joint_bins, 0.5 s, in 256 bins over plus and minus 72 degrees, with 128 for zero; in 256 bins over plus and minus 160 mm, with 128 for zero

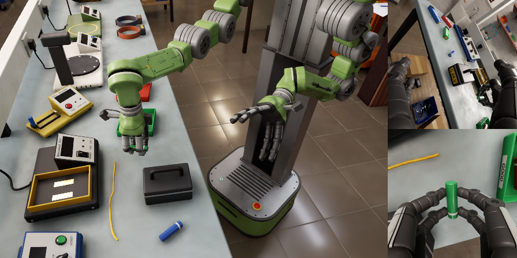R joints -14 55 26 20 131 130 -75, 673 -61 55, -3 -4 -100, -74 -67 5, 13, tips 18 -15 146, 18 14 146, -18 15 146, -18 -14 146. L joints -12 -49 32 135 140 57 -30, 464 202 134, 95 13 -27, 30 -57 76, 126, tips 18 74 147, 18 -74 147, -18 -74 147, -18 74 147. Torso joints 664. Camera 972 482 664, -52 -53 -67, -72 70 1

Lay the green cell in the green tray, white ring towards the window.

129 118 138 133 115 142 153 0 128 128 128 128 128 128 128 128 128 128 128 128 128 128 128 128 128 128 128 255 128 128 128 128 128 128 128 128 128 128 128 128 128
